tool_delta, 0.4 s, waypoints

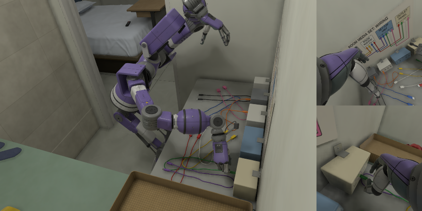R 185 945 676, 30 95 -10, -33 0 -94, 11, tips 17 29 106, 17 66 108, 6 44 74, -10 40 66. L 194 533 1106, 0 100 0, -92 0 38, 96, tips 15 12 123, 21 -106 124, 4 -106 125, -13 -107 122. Base. Camera 1015, -9 62 78, 99 15 0

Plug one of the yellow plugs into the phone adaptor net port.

R488495469510488460501t500500500i500500500m500500500r500500500 L500500500
